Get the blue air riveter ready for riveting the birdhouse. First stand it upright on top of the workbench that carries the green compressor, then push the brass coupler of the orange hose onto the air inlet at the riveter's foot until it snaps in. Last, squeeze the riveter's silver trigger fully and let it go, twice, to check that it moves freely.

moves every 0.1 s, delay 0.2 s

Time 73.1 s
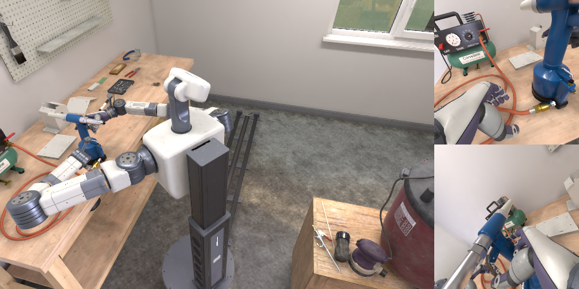C541 R335723533483517403402500517065t515492624i516600625m506544568r490540560l478540554e448714560 L335751491508592539598500480057t515489625i521418625m504417625r487417621l473414609e350689386

Ri500504499m500500504r500500502l500500504
Rt500499500i499499500r500500502
Rt500502501m500500502
Rt501503501m500500501r500500502l500500501
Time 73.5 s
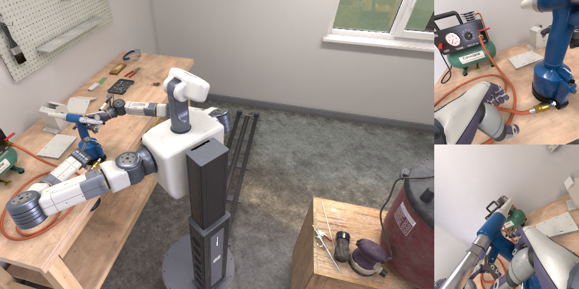C541 R335723532483517403401500517075t514485622i516607623m506544573r490540563l479539559e447714560 L335751491508592539598500480057t515489625i521418625m504417625r487417621l473414609e350689386

hold
hold
Rr500501501
hold
hold
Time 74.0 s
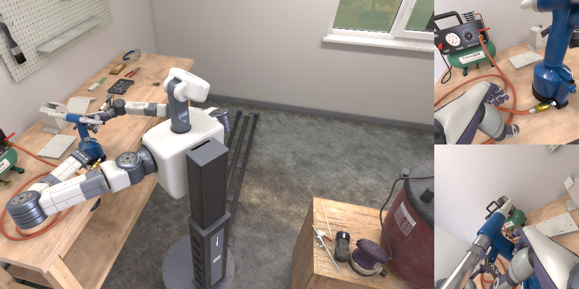C541 R335723532483517403401500517071t515488623i515605623m506544574r490540566l478539560e447714560 L335751491508592539598500480057t515489625i521418625m504417625r487417621l473414609e350689386

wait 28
R501500508
R503500517
R505500524
R507500525
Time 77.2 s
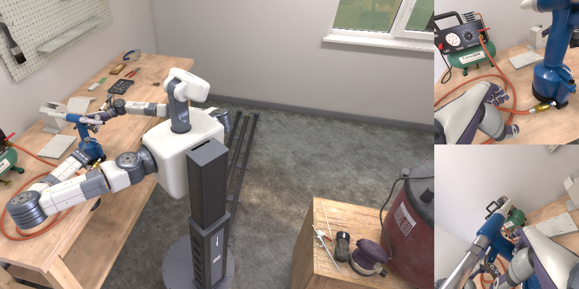C541 R336723536483517403402500517071t515488623i515605623m506544574r490540566l478539560e447714560 L335751491508592539598500480057t515489625i521418625m504417625r487417621l473414609e350689386

R511500529
R515499533
R518500535
R518500533
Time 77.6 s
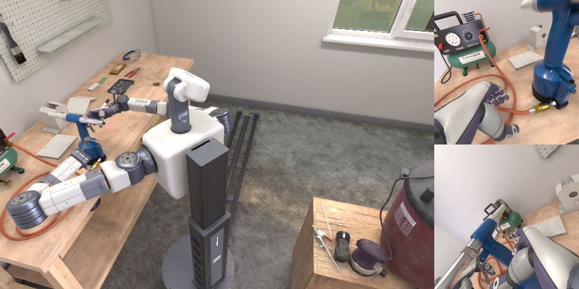C541 R339723547483517403402500517071t515488623i515605623m506544574r490540566l478539560e448712562 L335751491508592539598500480057t515489625i521418625m504417625r487417621l473414609e350689386

R514500527
R510500520
R505500510
hold
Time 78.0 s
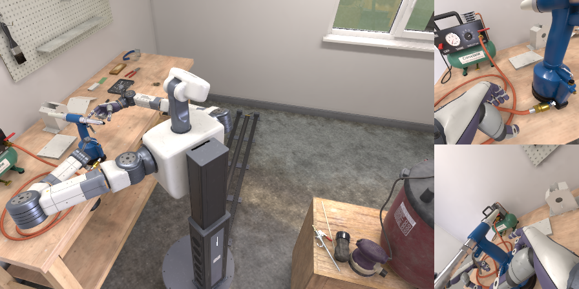C541 R345723558483517403402500517071t515488623i515605623m506544574r490540566l478539560e450711564 L335751491508592539598500480057t515489625i521418625m504417625r487417621l473414609e350689386

hold
hold
hold
hold
